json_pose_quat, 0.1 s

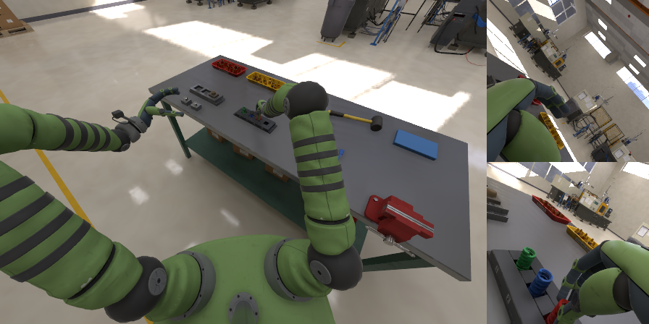R 859 -196 51, 34 2 -94, 94 -6 34, 24, tips 15 22 147, 23 60 144, 6 62 144. L 626 182 331, 22 -97 2, -97 -23 -10, 118, tips 15 27 141, 23 -110 144, 6 -110 144. Camera 45 -7 702, 59 -7 -81, -11 -99 0
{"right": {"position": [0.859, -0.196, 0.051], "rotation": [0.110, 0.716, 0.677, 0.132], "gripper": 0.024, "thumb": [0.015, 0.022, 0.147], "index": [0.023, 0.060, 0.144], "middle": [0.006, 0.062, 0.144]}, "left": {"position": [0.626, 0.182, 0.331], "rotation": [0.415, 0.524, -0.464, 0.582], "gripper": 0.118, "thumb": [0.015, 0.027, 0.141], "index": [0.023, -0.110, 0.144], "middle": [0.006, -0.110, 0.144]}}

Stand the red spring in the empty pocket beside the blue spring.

{"right": {"position": [0.860, -0.196, 0.047], "rotation": [0.109, 0.716, 0.677, 0.129], "gripper": 0.026, "thumb": [0.015, 0.021, 0.147], "index": [0.023, 0.062, 0.144], "middle": [0.006, 0.063, 0.144]}, "left": {"position": [0.627, 0.182, 0.331]}}
